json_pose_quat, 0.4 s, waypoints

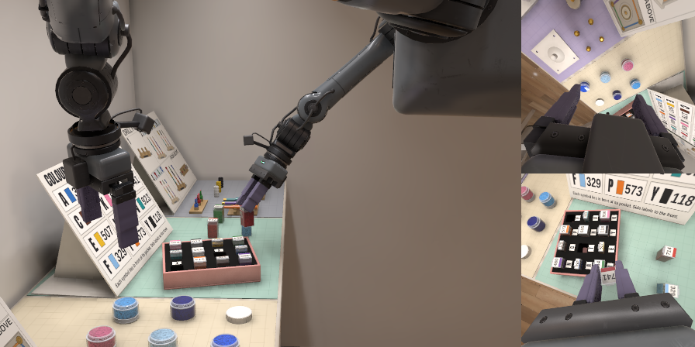R 479 -405 130, 47 42 -78, 67 -75 0, 27. L 483 167 265, 5 -19 -98, 88 -46 14, 94. Base. Camera 18 846 533, 31 -92 -24, -95 -32 -1
{"right": {"position": [0.479, -0.405, 0.130], "rotation": [0.120, -0.881, -0.335, -0.311], "gripper": 0.027}, "left": {"position": [0.483, 0.167, 0.265], "rotation": [0.095, 0.855, 0.510, -0.025], "gripper": 0.094}, "base": [0.000, 0.000, 0.000]}

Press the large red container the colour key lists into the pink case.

{"right": {"position": [0.489, -0.376, 0.130], "rotation": [0.047, -0.933, -0.132, -0.332], "gripper": 0.017}}
